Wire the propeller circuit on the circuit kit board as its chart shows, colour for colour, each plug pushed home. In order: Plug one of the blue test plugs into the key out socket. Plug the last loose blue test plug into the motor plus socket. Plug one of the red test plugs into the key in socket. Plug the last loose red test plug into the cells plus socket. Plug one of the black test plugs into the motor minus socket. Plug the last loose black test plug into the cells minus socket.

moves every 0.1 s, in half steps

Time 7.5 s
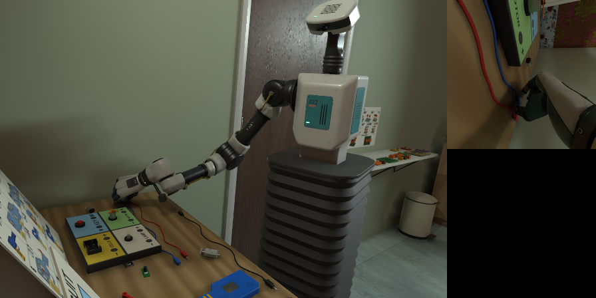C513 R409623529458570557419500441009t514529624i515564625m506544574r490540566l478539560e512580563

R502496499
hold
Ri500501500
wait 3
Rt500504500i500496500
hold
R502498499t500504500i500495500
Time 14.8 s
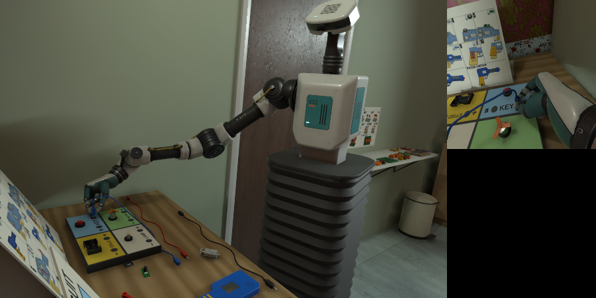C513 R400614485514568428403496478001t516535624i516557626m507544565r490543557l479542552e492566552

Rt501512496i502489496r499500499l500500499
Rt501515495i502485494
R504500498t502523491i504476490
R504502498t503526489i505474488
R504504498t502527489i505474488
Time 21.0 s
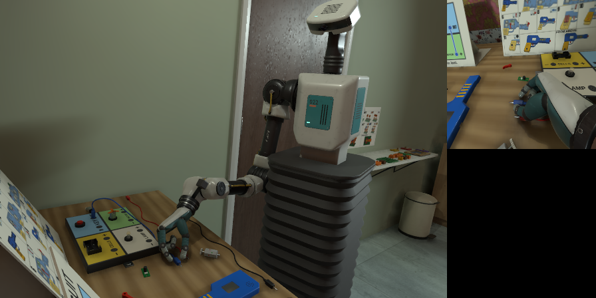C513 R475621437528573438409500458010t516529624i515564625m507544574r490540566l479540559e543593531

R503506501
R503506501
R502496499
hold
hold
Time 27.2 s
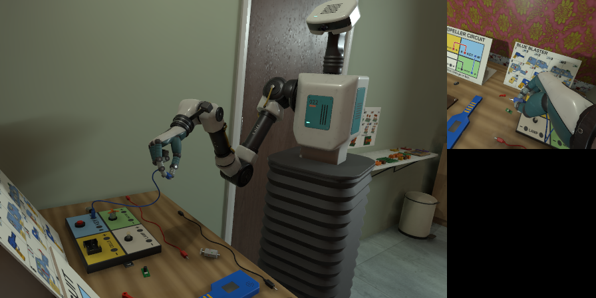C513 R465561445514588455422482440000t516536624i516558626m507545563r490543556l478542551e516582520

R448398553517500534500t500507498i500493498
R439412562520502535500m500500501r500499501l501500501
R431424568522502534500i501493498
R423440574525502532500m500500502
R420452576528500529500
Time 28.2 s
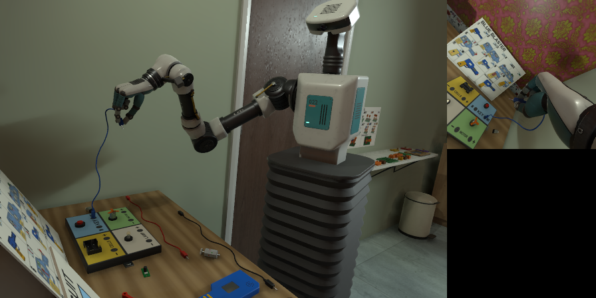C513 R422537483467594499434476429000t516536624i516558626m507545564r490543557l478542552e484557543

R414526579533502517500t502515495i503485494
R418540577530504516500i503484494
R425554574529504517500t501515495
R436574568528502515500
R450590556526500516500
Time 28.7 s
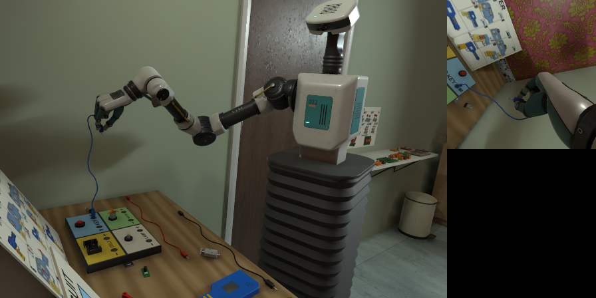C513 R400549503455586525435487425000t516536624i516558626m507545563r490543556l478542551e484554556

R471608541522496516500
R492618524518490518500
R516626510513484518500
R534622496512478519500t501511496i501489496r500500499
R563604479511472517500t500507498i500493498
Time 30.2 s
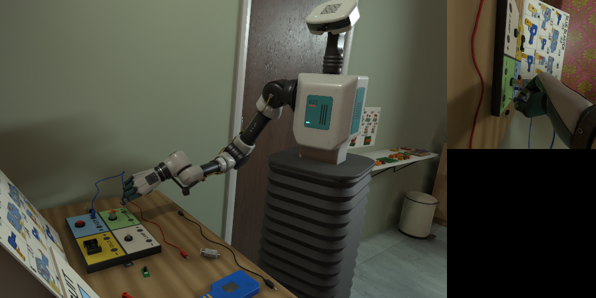C513 R423609497423562513476491403001t516536625i516558626m507545564r490542557l479542552e520581571

R502496499
hold
hold
hold
R500498500
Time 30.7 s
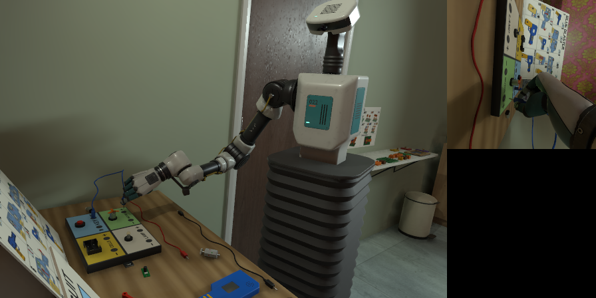C513 R423609497423563513476491403001t516536625i516558626m507545565r490542557l479542552e520581571

hold
hold
hold
hold
hold
R501500497503500501500
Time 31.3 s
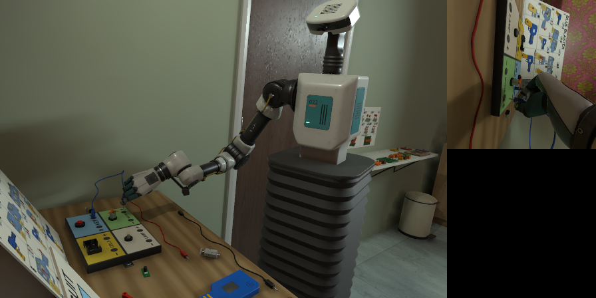C513 R423609497423562513476491403001t516536625i516558626m507545565r490542557l479542552e519581571

R503504496505500502500
R503506496509500504500
R505508497510500506500
R504506498509500504500
R504506498
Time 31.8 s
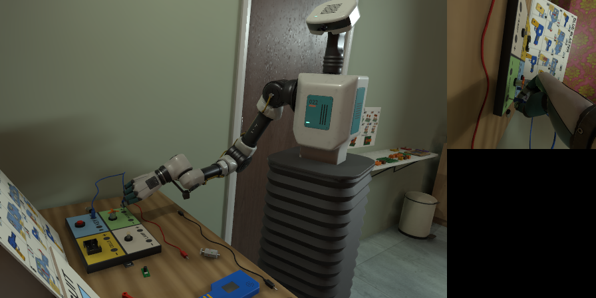C513 R423611497421559518476497403001t516536625i516558626m507545565r490542557l479542552e522583567

R502504499
R502504499
R502504499
R502504499
R502504499
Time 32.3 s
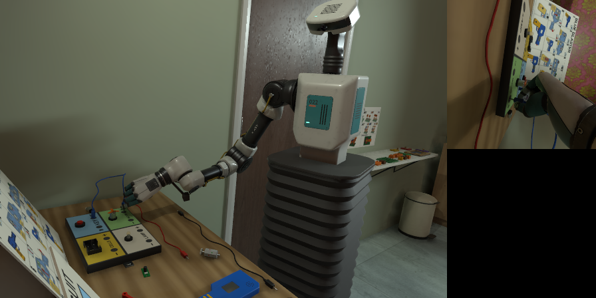C513 R423613497421559518476497403001t516536625i516558626m507545565r490542557l479542552e522584567

R502504499
R502504499
Rt501509497i501491497
R500496500t502511497i502489497m500500499
R500496500r500501499
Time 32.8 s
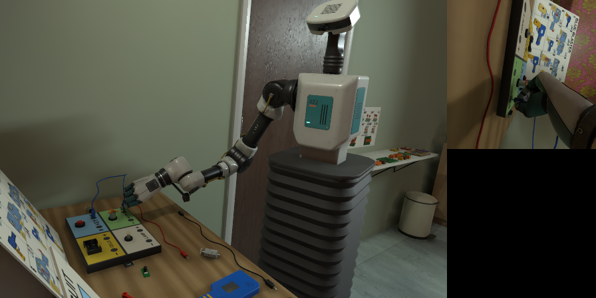C513 R423614497421559518476497403000t515536624i516558626m507545565r490542557l479542552e522584566

Ri502488496m500500498l500500499
hold
hold
hold
Rt500509497i501492497
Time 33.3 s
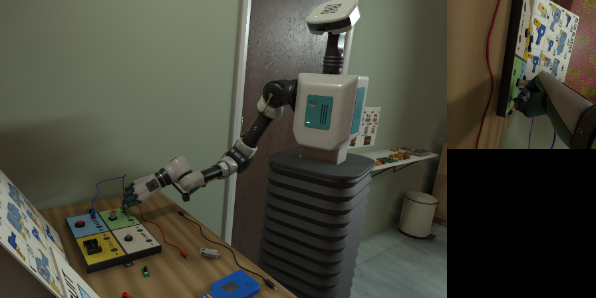C513 R423614497421559518476497403000t516536625i516558626m507545563r490543556l478542551e522584566

Rt500508498i501493498m500500501l500500501
Rt501510497i502491497r500500501
R501500502t501513496i502487496
R501504502i502486495r500500499l501500500
R501506502t502515495i503484494m500500499
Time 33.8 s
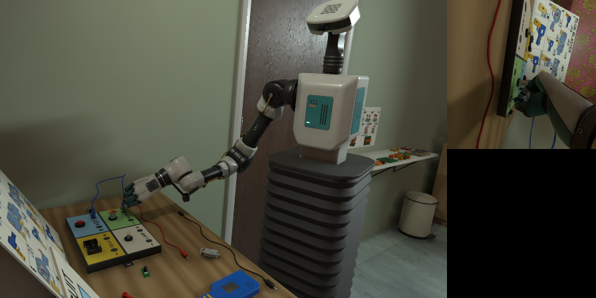C513 R423614497421559518476497403000t515537625i516558626m507545564r490543557l478542552e522584567

R501508502t502517494i503482493l500500499
R502510504t503520493i504480492
R502512504t503522491i504477490
R502516504t503524489i503474488
R500516504t505526488i502472486
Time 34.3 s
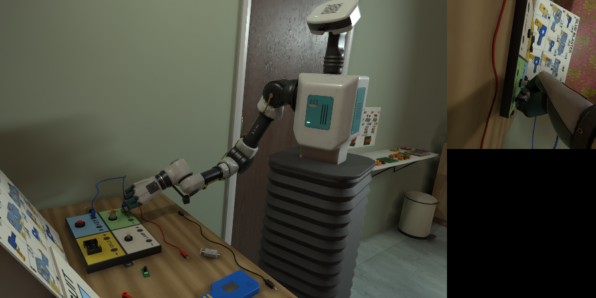C513 R423616497420558517476496403000t513538624i517558626m507545563r490543556l478542551e523584566

R500518504
R500522504t508526489i504472487
R499520503
R500520504502502499500
R499498498500500500500
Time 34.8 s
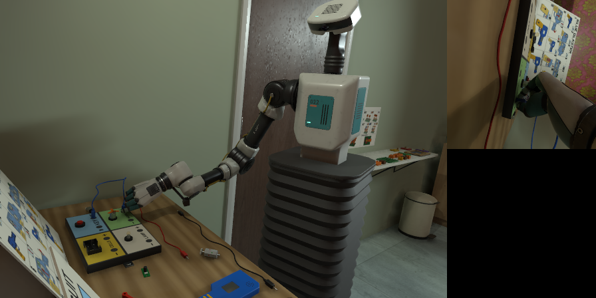C513 R423617497420557517476496403000t512538624i516558626m507545563r490543556l478542551e524585566

R499498498
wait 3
Rt509527488i505473487
Rt508525490i504476489
R500500500t504511496i502489496
R500498500t499500500i499500500
Rt499497500i499502500
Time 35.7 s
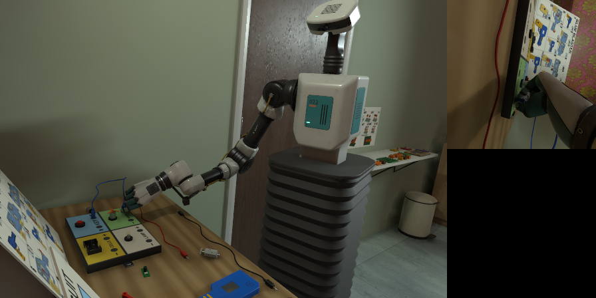C513 R423617497420558517477496403000t514536624i517559626m507545563r490543556l478542551e524585566

R499496498t500496500i499504500
R505488497t501490500i499509499m500499503r500499502l500499501
R515474495m500499507r500498506l501498505
R526452494t501495500i499504500m499500505r500499505l500499504
R534426492t501499500m499500506l501499503
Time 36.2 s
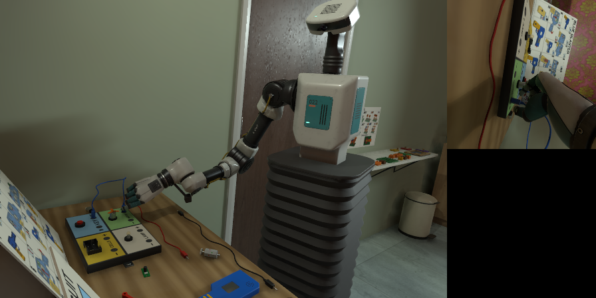C513 R425614496420558517477496403014t514527624i515568625m507543568r490541560l478540554e524584568

R537400488494504492500i500499500m499500505r500500502l500500502
R538386483487508478500m500499504r500500502
R547392465478512464500m500500502l500500502
R562416444471514456500m500500501r500500502
R570442429469518451500m500501501r500500502l501500502
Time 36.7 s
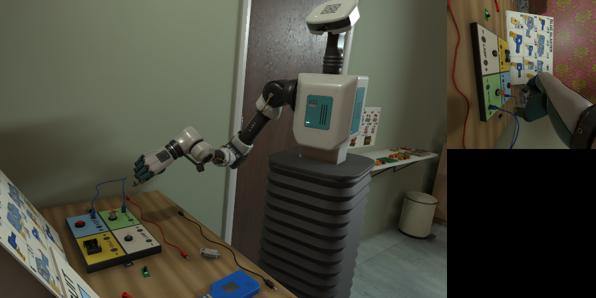C513 R438589489436576513468488406014t515526624i515567625m506543573r490541563l478539558e517581567

R568462426469518451500
R564476427469518451500r500499501
R562486431469516451500r500499501l500500501
R560492432466516450500
R557496435467518452500
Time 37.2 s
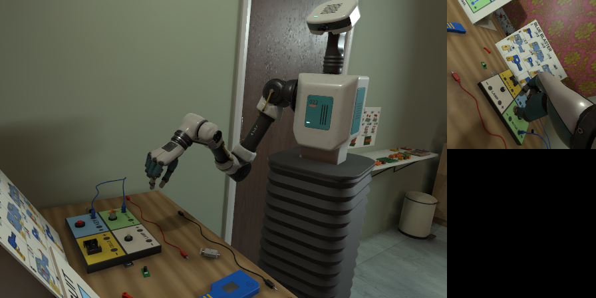C513 R454584472472596497449483416014t515526624i515567625m506544574r490540565l479540559e519587544

R557506435469518451500
R557518435469516451500
R557534435467516452500
R555552441467518452500
R548576449467518452500
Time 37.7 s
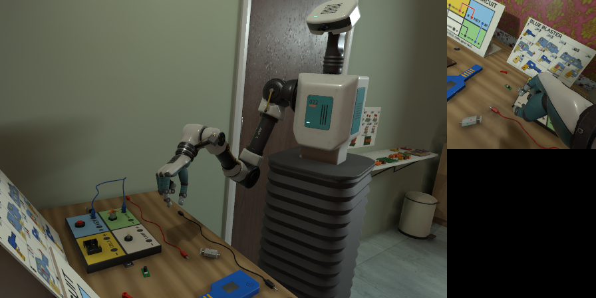C513 R471590455513595471430488429014t515526624i515567625m506544574r490540566l479540560e528590536

R540598460468516454500
R527602473474514462500
R516594487479512472500
R508572494487508484500
R504550498
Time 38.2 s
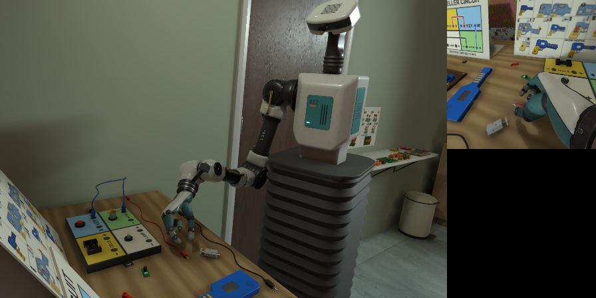C513 R479614446539576448419501441014t515526624i515567625m506544574r490540566l479540560e537592542

R502526499
hold
hold
hold
hold
R501502497
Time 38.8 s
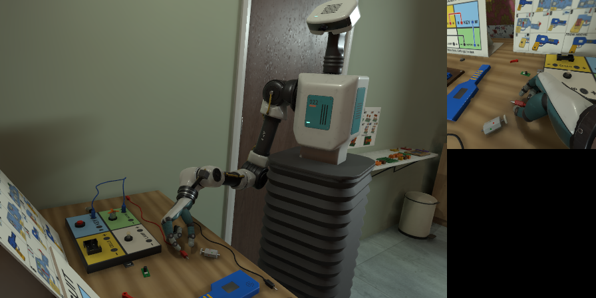C513 R479618446539576447419501441014t515526624i515567625m506544574r490540566l479540560e537593542

R499504498
R498506496498500501500
R499506498
R502508499
R502508499
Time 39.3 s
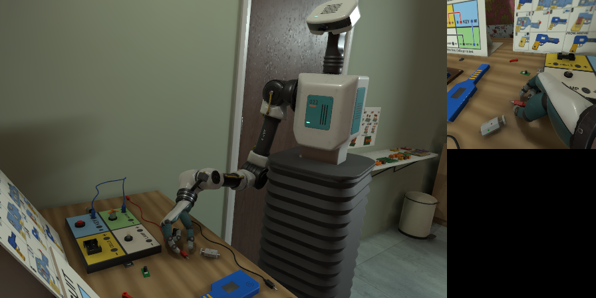C513 R479620446539575447419500441014t515526624i515567625m506544574r490540566l479540560e537593542

R502508499
R502508499
R502506499
R502506499
R502504499
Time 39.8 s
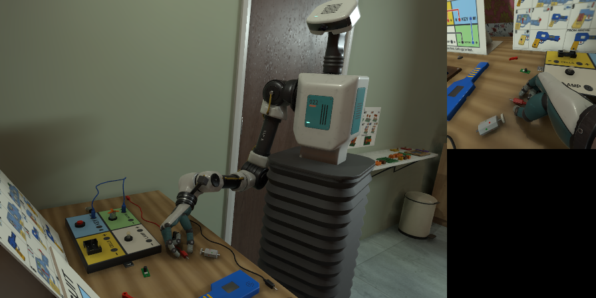C513 R479623446539575447419500441014t515526624i515567625m506544574r490540566l479540560e538593542

hold
R502496499
R502496499
hold
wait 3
R503498501t500505500i500495500
